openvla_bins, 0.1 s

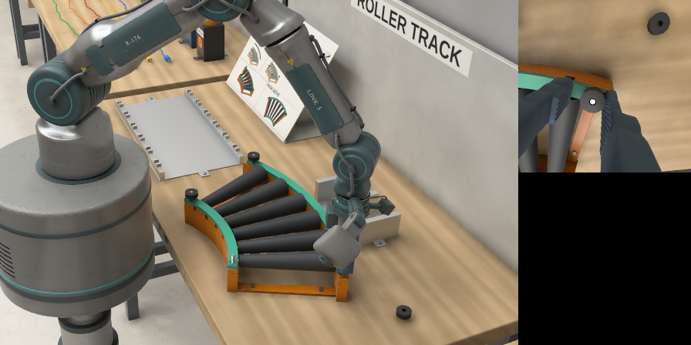R 168 183 1435, -3 85 53, -2 53 -85, 41. Base. Camera 1838, 3 -85 -52

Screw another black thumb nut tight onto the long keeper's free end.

129 128 126 128 112 118 115 128 128 128
